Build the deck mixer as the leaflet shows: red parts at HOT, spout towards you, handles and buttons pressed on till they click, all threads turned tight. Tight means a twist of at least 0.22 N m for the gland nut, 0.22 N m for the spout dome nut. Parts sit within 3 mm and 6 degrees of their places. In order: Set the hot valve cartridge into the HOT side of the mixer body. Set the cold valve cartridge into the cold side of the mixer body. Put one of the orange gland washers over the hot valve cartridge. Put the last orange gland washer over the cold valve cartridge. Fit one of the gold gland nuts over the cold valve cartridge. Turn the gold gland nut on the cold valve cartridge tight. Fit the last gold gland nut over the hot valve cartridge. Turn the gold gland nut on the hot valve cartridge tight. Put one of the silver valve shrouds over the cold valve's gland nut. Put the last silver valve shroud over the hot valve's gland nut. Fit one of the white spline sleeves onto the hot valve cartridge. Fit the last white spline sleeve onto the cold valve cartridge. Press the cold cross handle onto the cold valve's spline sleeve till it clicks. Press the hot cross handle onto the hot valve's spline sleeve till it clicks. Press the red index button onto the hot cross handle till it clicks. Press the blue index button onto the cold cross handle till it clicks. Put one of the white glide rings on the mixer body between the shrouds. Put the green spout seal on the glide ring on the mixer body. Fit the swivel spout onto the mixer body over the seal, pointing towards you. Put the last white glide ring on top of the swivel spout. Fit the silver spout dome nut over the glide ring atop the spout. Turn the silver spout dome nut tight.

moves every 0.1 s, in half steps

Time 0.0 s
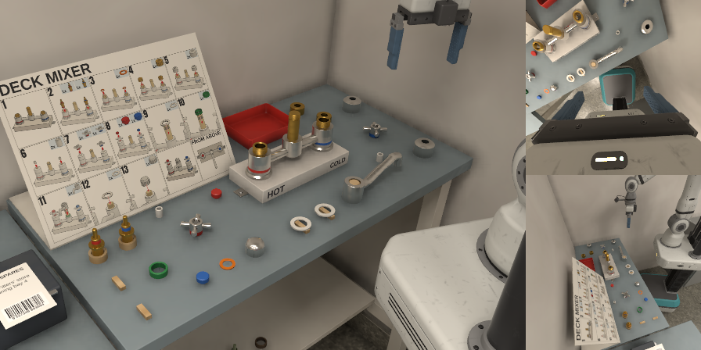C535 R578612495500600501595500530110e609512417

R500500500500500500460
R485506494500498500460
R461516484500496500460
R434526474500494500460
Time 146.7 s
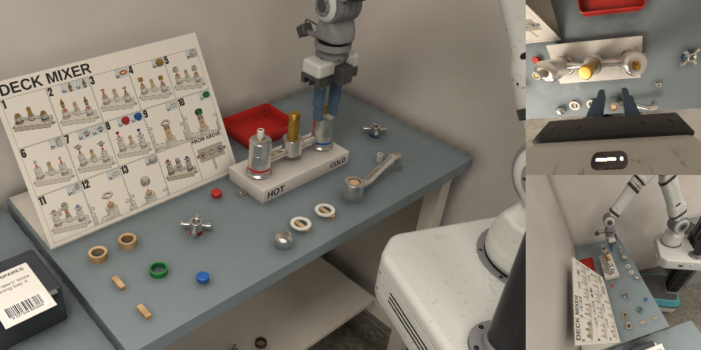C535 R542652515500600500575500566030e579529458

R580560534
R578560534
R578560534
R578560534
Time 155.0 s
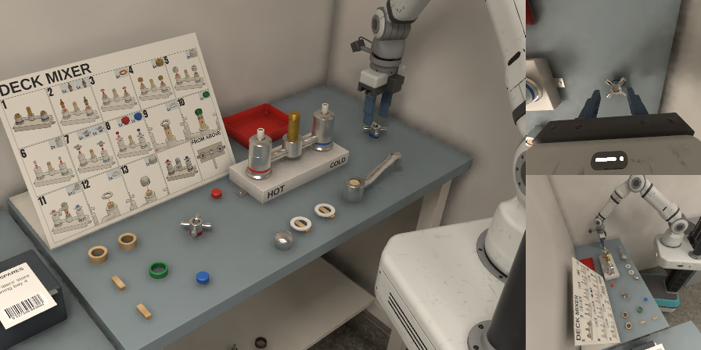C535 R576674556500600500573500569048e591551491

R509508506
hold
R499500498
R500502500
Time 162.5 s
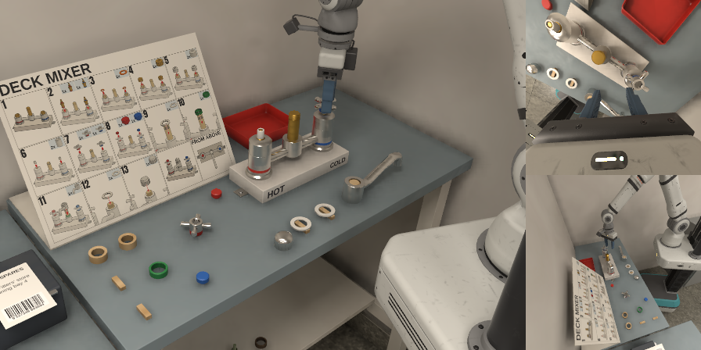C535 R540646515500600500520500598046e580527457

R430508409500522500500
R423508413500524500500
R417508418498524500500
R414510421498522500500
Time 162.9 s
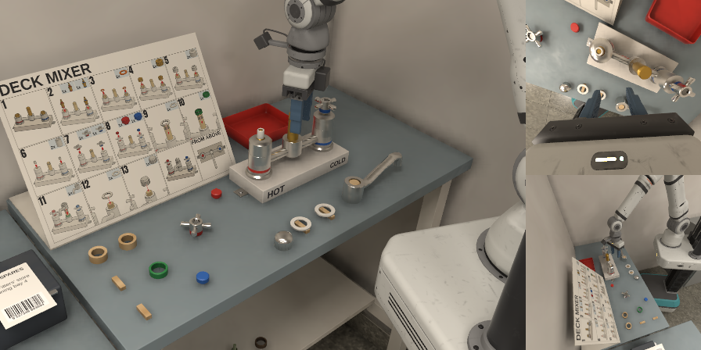C535 R524648496501600500537499593046e573526449

R411518425500522502500
R412526429500522502500
R418540432500524500500
R421556437500524500500
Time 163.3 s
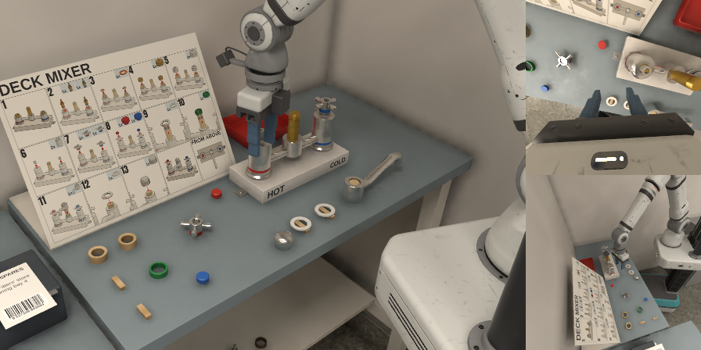C535 R506653482501600501551499586046e562530444

R422564440500522502500
R424564442500522502500
R426562441498522500500
R428560443500522500500
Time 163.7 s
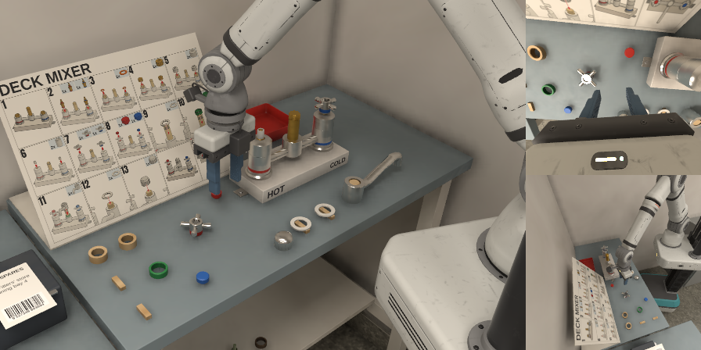C535 R490666469501600500565499576046e547540442

R436552449500518502500
R452540461500514502500
R472522479500508502500
hold
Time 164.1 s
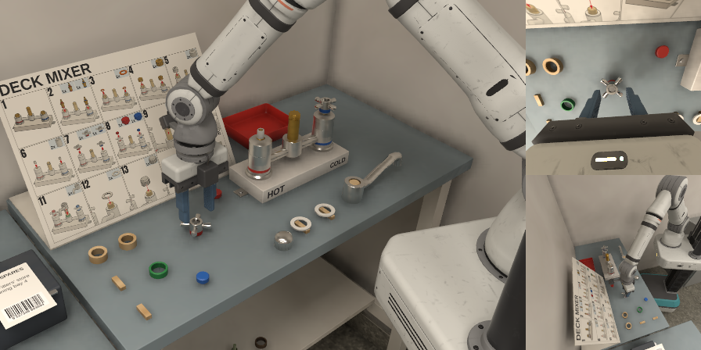C535 R479675461500600500572500569046e538548439

R500500500
hold
R500502500
R500510500
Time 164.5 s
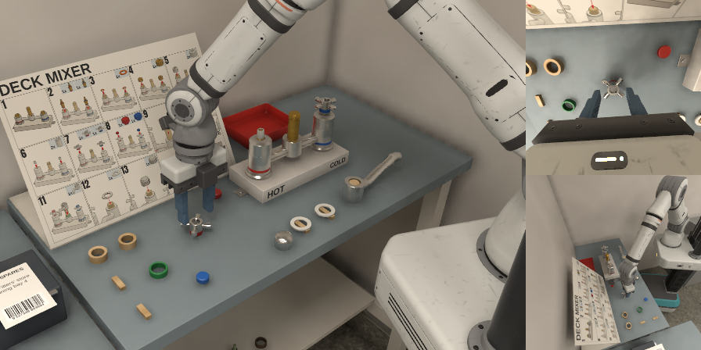C535 R479675461500600500572500569046e538548439

R500520500500502500500
R500528500
R500528500
R500522500
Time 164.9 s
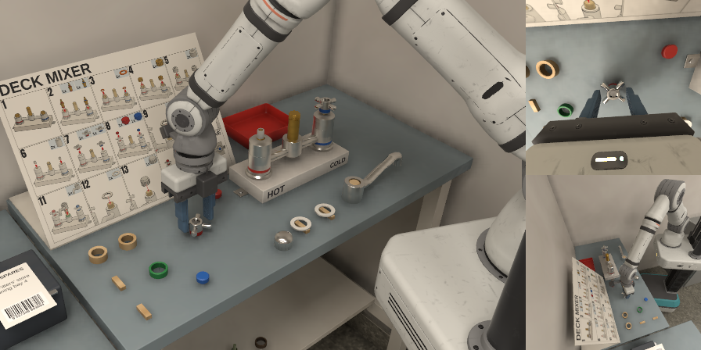C535 R479680461500600500573500568046e536551440

R500514500
hold
hold
R500500500
hold
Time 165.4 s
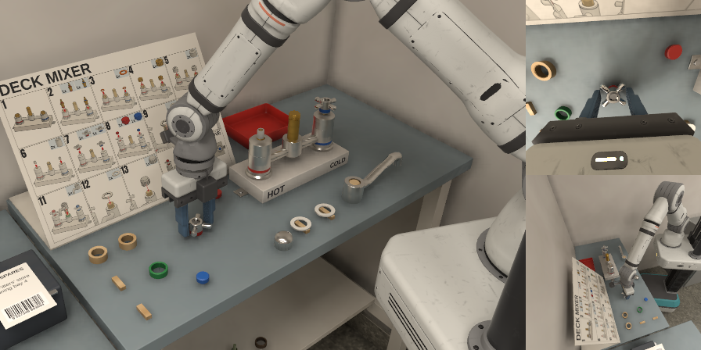C535 R479682461500600500573500568046e535552440

R500500500500500500474
hold
hold
hold
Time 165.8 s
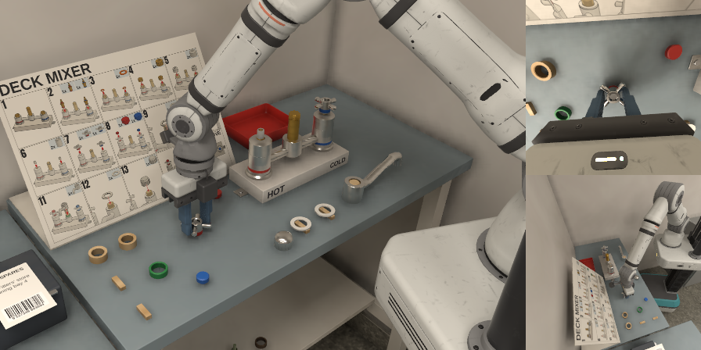C535 R479682461500600500573500568032e535552440

hold
hold
R503482505500496500500
R507462512500490500500
R520446526500482500500
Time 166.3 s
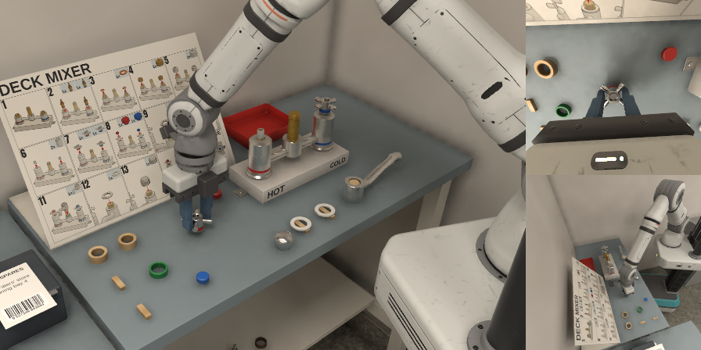C535 R479679462500600500571500571031e537550440

R531440541500476500500
R538434555500470500500
R542428562500466500500
R546424565500464498500
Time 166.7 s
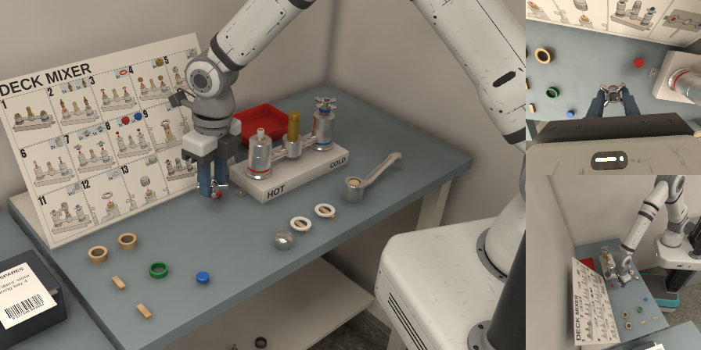C535 R487665472499600500555500584031e547541443

R548424565500464498500
R545424567500464500500
R545426567500464500500
R549438570500464500500
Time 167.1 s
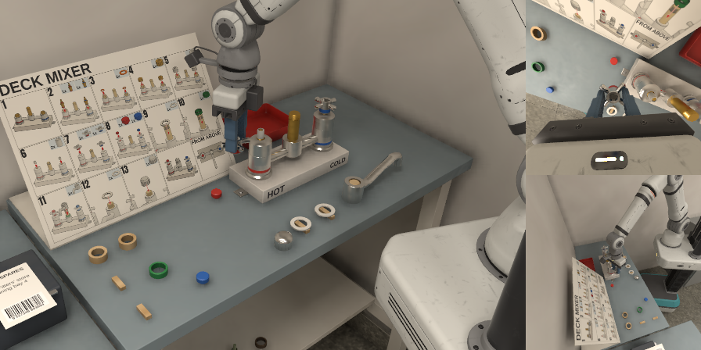C535 R497650486500600500531500595031e558533446

R550456572500466500500
R545482567500470500500
R538502555500476498500
R521512530502486499500
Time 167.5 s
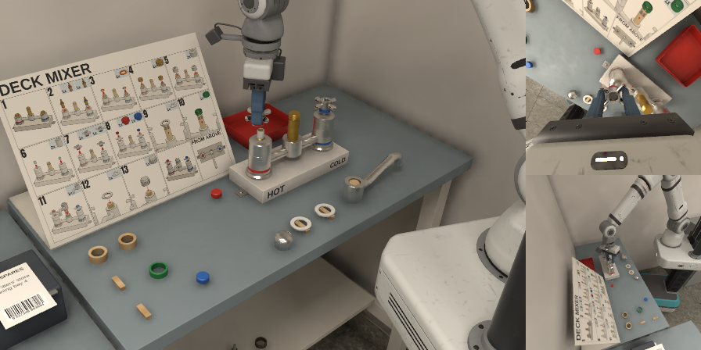C535 R506645500500600499509501600031e564532451

R508510510
R500506500500500500500
hold
hold
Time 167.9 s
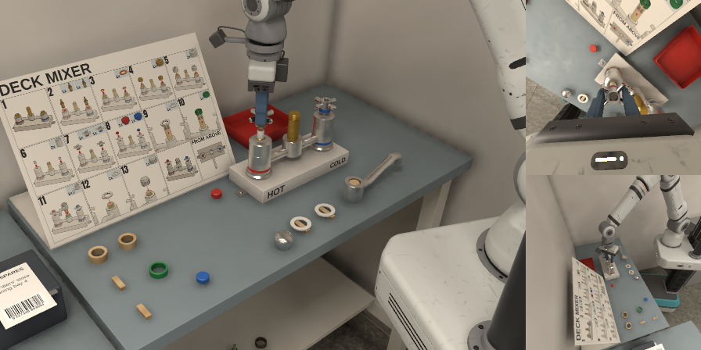C535 R507646501500600500507500600031e564532452

hold
hold
hold
R500506498500498500500
R500514498500496500500
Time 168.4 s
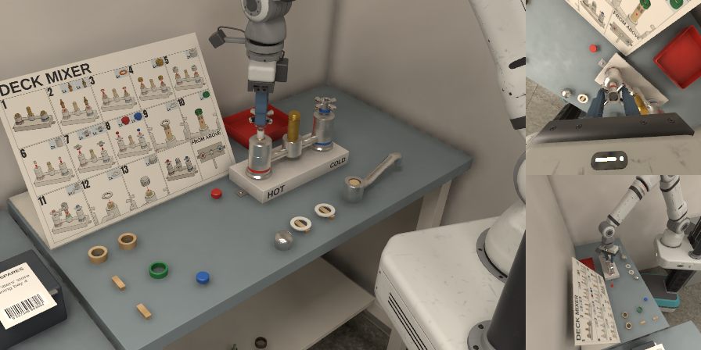C535 R507647501500600500507500600031e564533452

R500516498500496500500
R500514500
R500516500
R500522500
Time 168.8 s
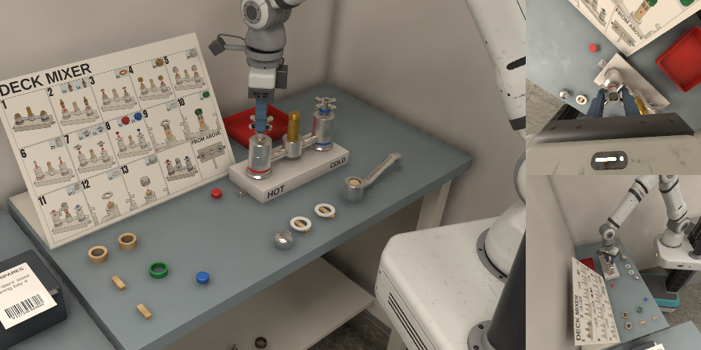C535 R507650501500600500505500600031e563534453

R500522500
R500518500
R500514498
R502520499
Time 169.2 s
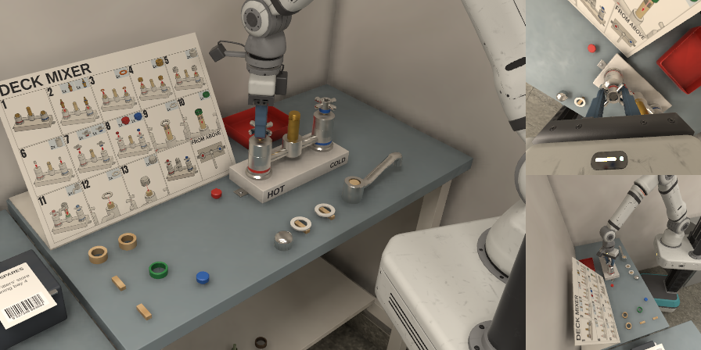C535 R507653501500600500505500600031e562535454

R502526499
R502532499
hold
R500532500
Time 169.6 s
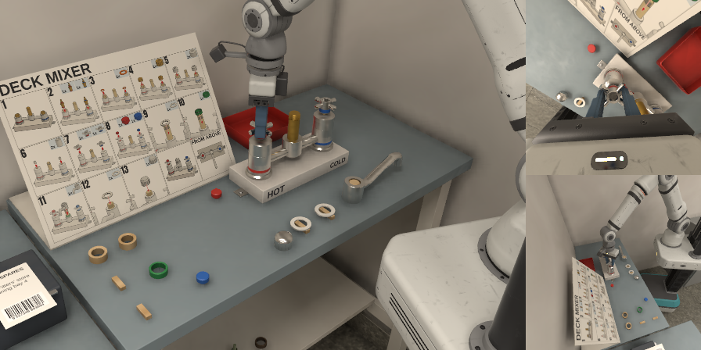C535 R507653501499600501505499600031e562535455

hold
hold
R500514500
R500498500
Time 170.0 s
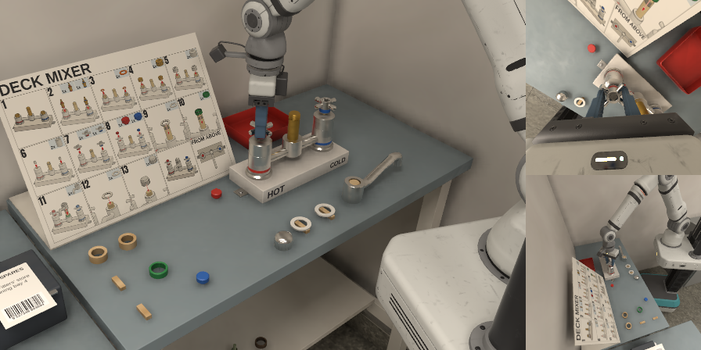C535 R507653501500600500505500600031e562535454

R500496500
R500494500
hold
hold
R500494500500500500515
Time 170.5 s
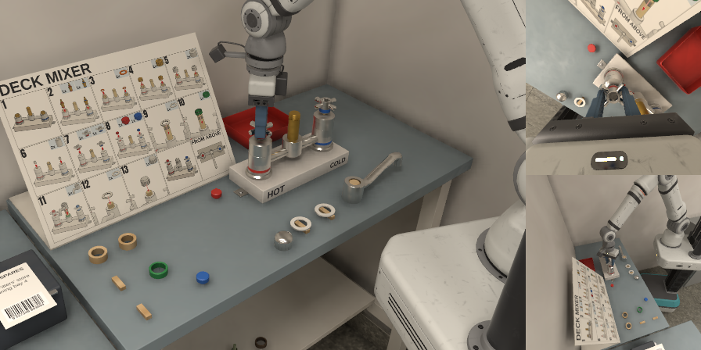C535 R507653501500600500505500600031e562535454

hold
hold
hold
hold
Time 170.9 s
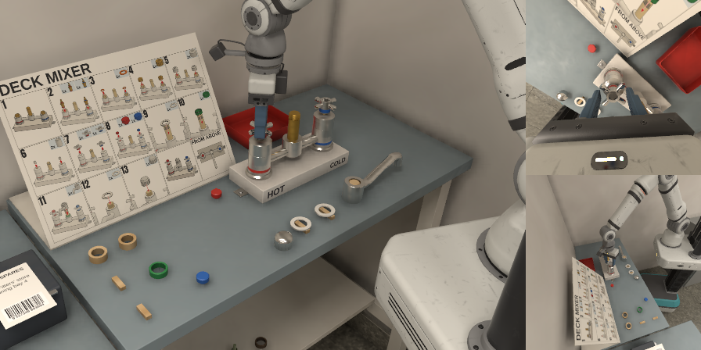C535 R507652501500600500505500600046e562534454

R502502499
hold
hold
hold
R496476499500504500500
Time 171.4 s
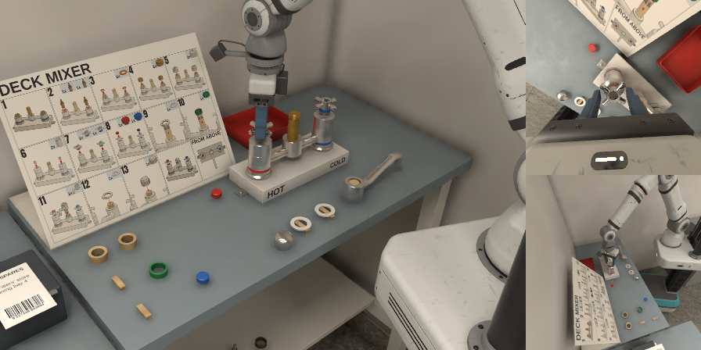C535 R507652501500600500505500600046e562534454

R492454492500508500500
R478460464500520500500
R469484435500530500500
R474510415500536498500
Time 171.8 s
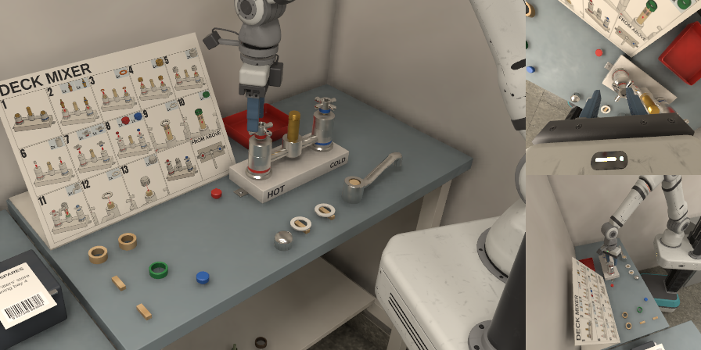C535 R504646496500600500515500599046e563531449

R485528412500538500500
R488550423498540500500
R478570445498540500500
R463580485500538500500
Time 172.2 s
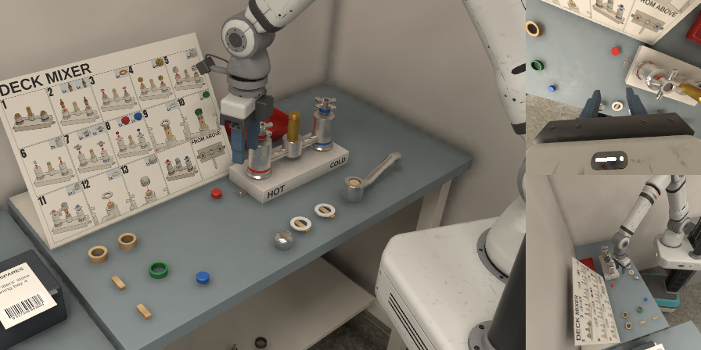C535 R499655478500600500545500589046e557533444

R454580520500538500500
R453576540500538500500
R458574545500536500500
R465562541500530502500
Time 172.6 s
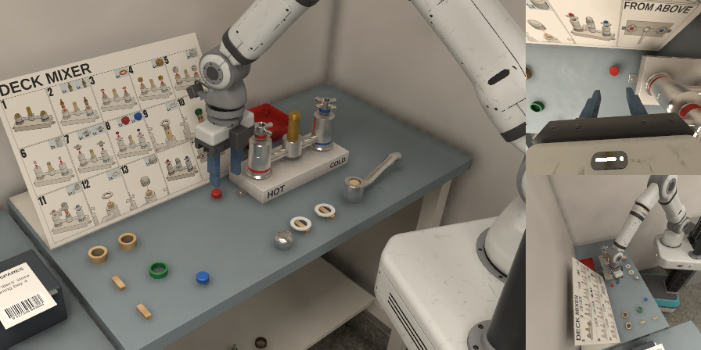C535 R490672484501600500568499574046e545546451

R473550533500524502500
R485526519501514502500
R494508507
hold
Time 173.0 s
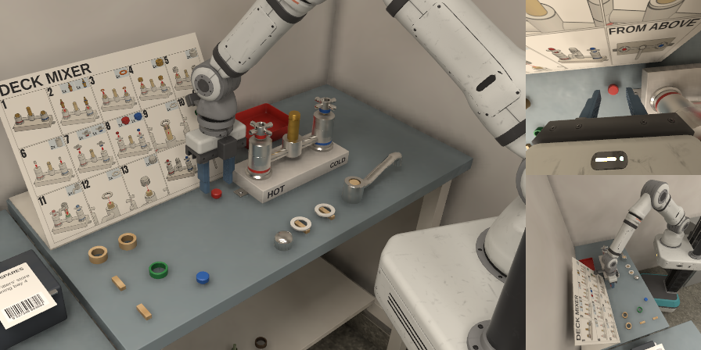C535 R486678489500600500576500565046e541553455

hold
R500512500500500500490
R500522498
R500524498
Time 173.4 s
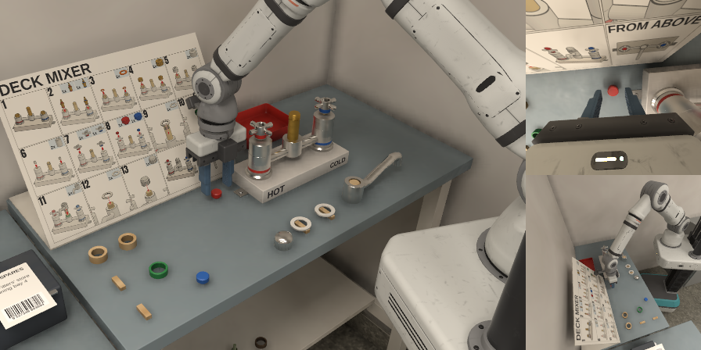C535 R486681489500600500576500565037e541554456

R500518500
R500510500
R500504500
hold
hold
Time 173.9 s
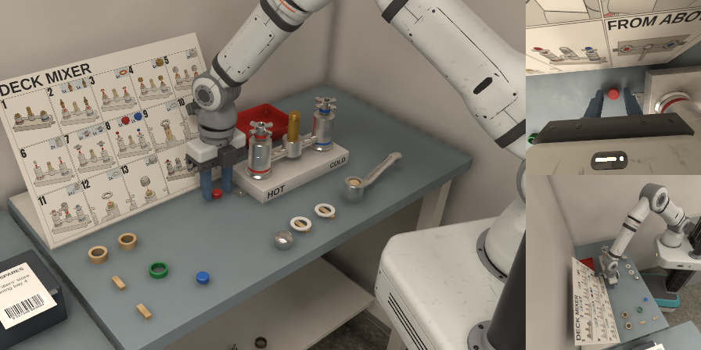C535 R486683489500600500576500565036e540556456

R500500500500500500476
hold
hold
hold
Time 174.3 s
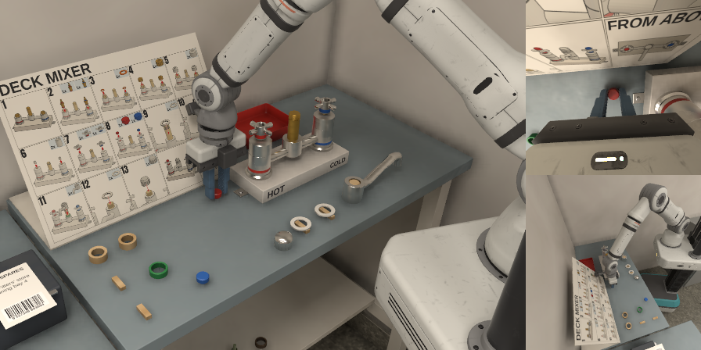C535 R486683489500600500576500565021e540556456

hold
hold
hold
R500498500500500500490
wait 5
R502480499
R505458495
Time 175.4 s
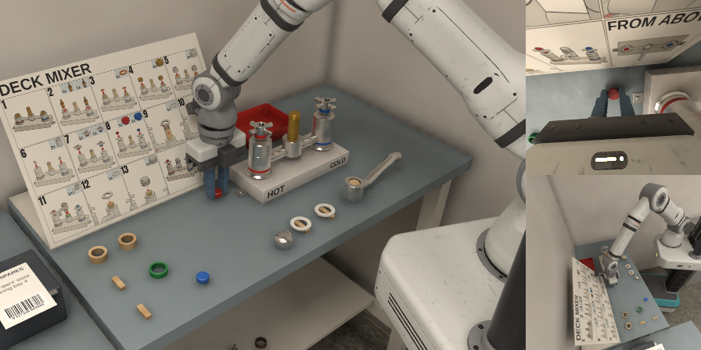C535 R486682489500600500576500565019e540555456

R513436489
R520424486
R529408493
R537398501
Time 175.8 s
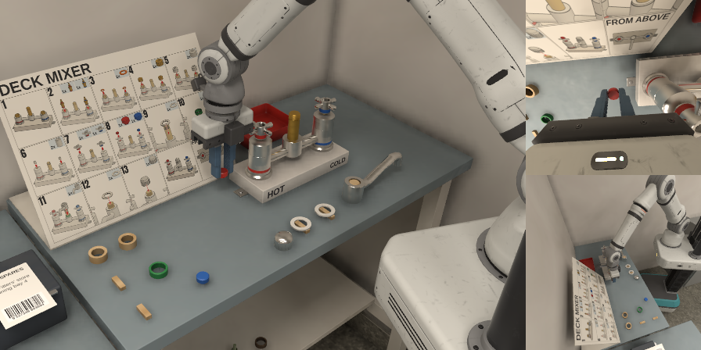C535 R489669487499600500576500565019e548544451

R538394512
R536400521
R540418537
R550440549
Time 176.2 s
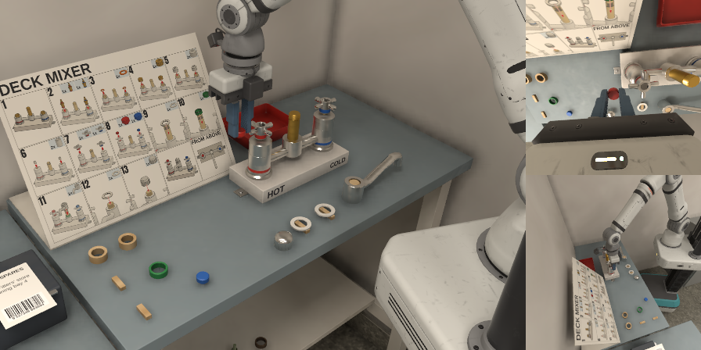C535 R498646491499600500576500565019e560533448

R550472556
R543498550
R526512529
R510512511
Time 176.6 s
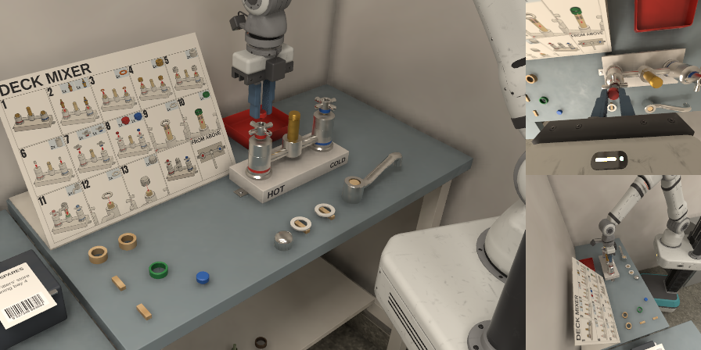C535 R507644501500600500576500565020e565531451

R502508500
hold
hold
hold
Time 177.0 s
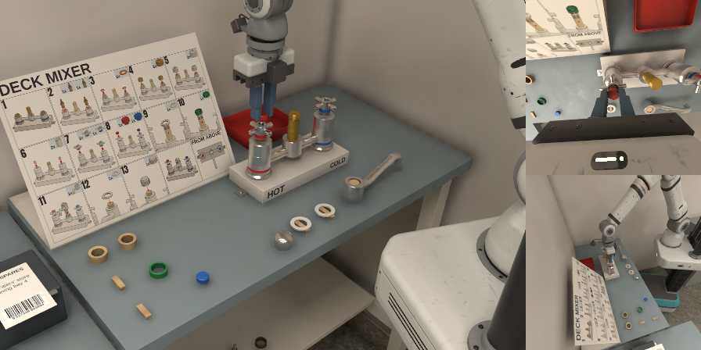C535 R508645501500600500576500565020e565532452

R498506500
R498514500
R500516500
R500514500
